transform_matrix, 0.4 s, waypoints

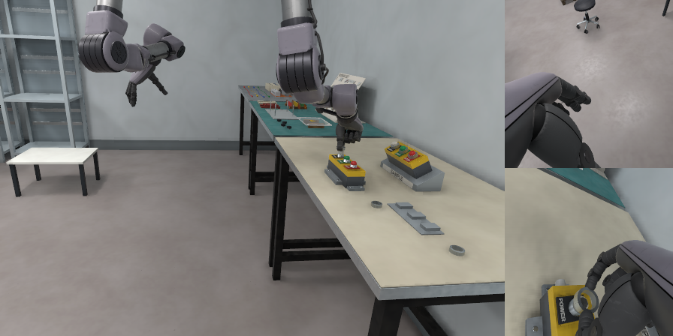R 396 -354 885, 0 0 -100, 99 -12 0, 14, tips 15 26 108, 22 64 110, 5 45 63, -12 42 56, -28 39 51. L 251 345 1023, 40 -8 -92, 49 -82 28, 96, tips 15 12 123, 26 -105 124, 5 -106 125, -16 -106 122, -40 -102 103. Base. Camera -776 -497 1211, 87 36 -34, 39 -92 4
right matrix: 0.123 0.992 -0.001 0.396 0.992 -0.123 0.003 -0.354 0.002 -0.001 -1.000 0.885; gripper: 0.014; thumb: 0.015 0.026 0.108; index: 0.022 0.064 0.110; middle: 0.005 0.045 0.063; ring: -0.012 0.042 0.056; little: -0.028 0.039 0.051
left matrix: 0.777 0.490 0.395 0.251 0.560 -0.825 -0.078 0.345 0.288 0.282 -0.915 1.023; gripper: 0.096; thumb: 0.015 0.012 0.123; index: 0.026 -0.105 0.124; middle: 0.005 -0.106 0.125; ring: -0.016 -0.106 0.122; little: -0.040 -0.102 0.103
base: 0.000 0.000 0.000

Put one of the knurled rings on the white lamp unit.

right matrix: 0.125 0.992 0.001 0.397 0.992 -0.125 0.002 -0.355 0.002 0.001 -1.000 0.883; gripper: 0.000; thumb: 0.016 0.032 0.106; index: 0.022 0.058 0.107; ring: -0.011 0.041 0.057; little: -0.027 0.039 0.051
left matrix: 0.777 0.490 0.395 0.251 0.560 -0.825 -0.078 0.345 0.287 0.282 -0.915 1.023
